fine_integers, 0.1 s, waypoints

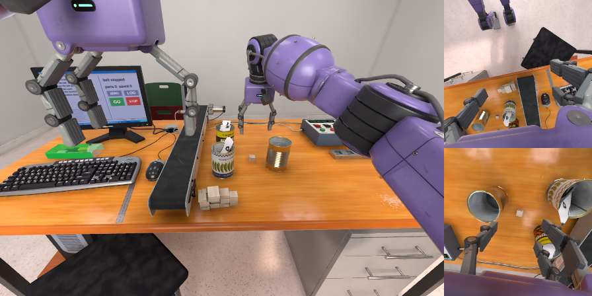R 846 -138 915, 19 -6 -98, 14 99 -3, 88. L 476 108 1064, 0 0 -100, 0 100 0, 128. Camera 249 -2 1172, 86 -2 -51, -2 -100 0
84616,-13771,91536,1984,29406,-669,8791,47602,10821,106410,-5,31408,11,12800

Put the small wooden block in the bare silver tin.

86546,-13192,89125,1942,29336,-628,4779,47619,10804,106389,3,31416,-13,12800
